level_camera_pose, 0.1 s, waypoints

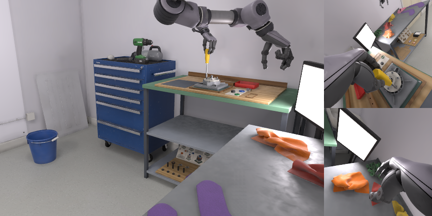R 443 123 1011, 0 100 0, 100 0 -2, 53, tips 15 13 124, 24 81 125, 5 81 126, -11 40 66, -27 38 59. L 327 136 1853, -3 100 -3, -57 1 82, 21, tips 14 -25 124, 22 -61 126, 5 -61 124, -12 -43 55, -28 -40 51. Base. Camera 1243, 0 29 96, 100 -1 0
R611531503500600500600500498053t500500500i500500500m500500500r500500500l500500500 L582534713497600497443501582021t500500500i500500500m500500500r500500500l500500500 B500500500

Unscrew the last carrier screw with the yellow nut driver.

Rt501499500l500500499 L582533713495600498470501595006t505462484i498521491m500520488
